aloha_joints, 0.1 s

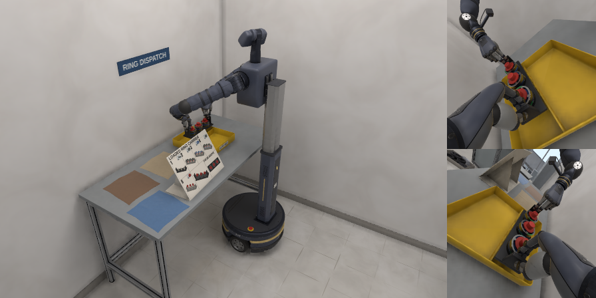R joints 71 32 -106 80 114 -38 -62, 503 -76 147, -1 -1 -100, -1 100 -1, 4, tips 15 39 124, 23 57 126, 7 57 125, -10 43 56, -22 41 51. L joints 61 48 -91 80 114 -49 -77, 498 203 146, -1 0 -100, 0 100 0, 4, tips 13 -40 124, 23 -58 126, 6 -58 125, -10 -43 56, -22 -42 51. Torso joints 933. Base. Camera -905 1826 1246, 47 -72 -51, -84 -55 0
[1.067, 0.836, -1.593, 1.402, 1.993, -0.848, -1.338, 0.04, 0.013, -0.040, 0.124, 0.023, -0.058, 0.126, 0.006, -0.058, 0.125, -0.010, -0.043, 0.056, -0.022, -0.042, 0.051, 1.235, 0.567, -1.848, 1.401, 1.984, -0.655, -1.083, 0.04, 0.015, 0.039, 0.124, 0.023, 0.057, 0.126, 0.007, 0.057, 0.125, -0.010, 0.043, 0.056, -0.022, 0.041, 0.051, 0.933, 0.000, 0.000, 0.000]

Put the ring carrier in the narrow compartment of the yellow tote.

[1.074, 0.815, -1.564, 1.296, 2.035, -0.910, -1.416, 0.00, 0.023, -0.077, 0.103, 0.019, -0.035, 0.115, 0.005, -0.039, 0.114, -0.011, -0.042, 0.056, -0.022, -0.042, 0.051, 1.238, 0.492, -1.821, 1.298, 2.013, -0.689, -1.106, 0.00, 0.020, 0.075, 0.102, 0.019, 0.033, 0.115, 0.004, 0.036, 0.113, -0.011, 0.043, 0.056, -0.021, 0.041, 0.051, 0.932, 0.000, 0.000, -0.001]
